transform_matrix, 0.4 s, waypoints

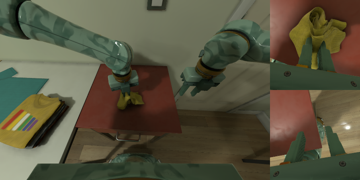R 410 -224 907, -1 0 -100, -5 -100 0, 39. L 436 42 860, 1 -3 -100, 26 -96 3, 11. Base. Head 0 55. Camera 199 0 1228, 57 0 -82, 0 -100 0
right matrix: 0.999 -0.053 -0.012 0.410 -0.053 -0.999 -0.004 -0.224 -0.012 0.004 -1.000 0.907; gripper: 0.039
left matrix: 0.965 0.262 0.006 0.436 0.262 -0.965 -0.027 0.042 -0.001 0.028 -1.000 0.860; gripper: 0.011
base: 0.000 0.000 0.000
head: 0.000 0.958

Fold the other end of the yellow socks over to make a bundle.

right matrix: 0.999 -0.053 -0.012 0.411 -0.053 -0.999 -0.004 -0.225 -0.012 0.005 -1.000 0.906
left matrix: 0.997 0.072 0.004 0.411 0.072 -0.983 -0.168 0.042 -0.008 0.168 -0.986 0.890; gripper: 0.006
head: -0.002 0.960
